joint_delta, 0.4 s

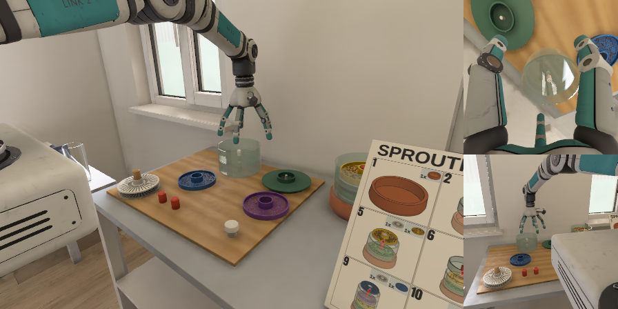R joints -15 69 43 0 68 -74, 769 196 161, 0 -1 -100, 0 100 -1, 158, tips 0 -90 147, 85 -27 147, 53 73 147, -53 73 147, -86 -28 147. Torso joints 734. Base. Camera 81 -386 434, 67 64 -36, 67 -74 -6

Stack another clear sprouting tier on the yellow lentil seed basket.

R472545440502513526500t500500500i500500500m500500500r500499500l501500500 B500500500
